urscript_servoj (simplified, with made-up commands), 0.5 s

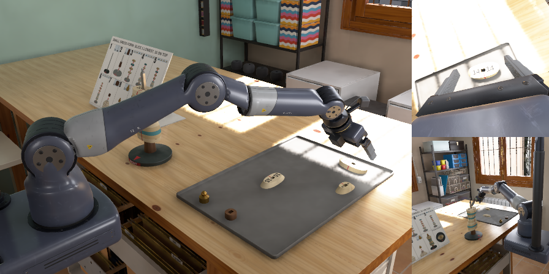R joints 26 79 20 18 45 -28, 814 -308 71, 63 -6 -78, -10 -100 0, 107. Torso joints 589. Base. Camera -228 -888 647, 58 69 -43, 76 -65 -3
servoj([0.4472, 1.3736, 0.3454, 0.3068, 0.7930, -0.4939])
rq_move(8)
set_torso([0.589])
set_base([0.000, 0.000, 0.0000])

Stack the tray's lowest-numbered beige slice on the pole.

servoj([0.4485, 1.3832, 0.3531, 0.3225, 0.7642, -0.5105])
set_base([0.000, 0.000, -0.0005])
